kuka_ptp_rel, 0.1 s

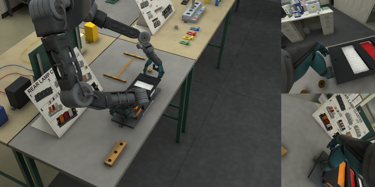R joints 21 29 -70 78 -104 79 43, 244 -105 80, -3 23 -97, -99 15 7, 70, tips 18 5 125, 24 90 126, 7 90 125, -10 40 65. L joints -21 14 3 90 50 -47 -24, 340 246 83, -17 -37 -91, -98 18 11, 70, tips 12 -5 124, 23 -90 125, 7 -90 125, -10 -40 65. Torso joints 651. Base. Camera 587 -1222 1280, -15 73 -67, 98 20 0

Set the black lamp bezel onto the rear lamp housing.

R: PTP_REL {A1 0.03, A2 -0.36, A3 -0.06, A4 -0.74, A5 -0.03, A6 -0.19, A7 -0.38}
R: GRIP(71.4)
L: PTP_REL {A1 0.38, A2 -0.06, A3 -0.13, A4 -0.81, A5 0.23, A6 0.35, A7 -0.44}
L: GRIP(71.0)
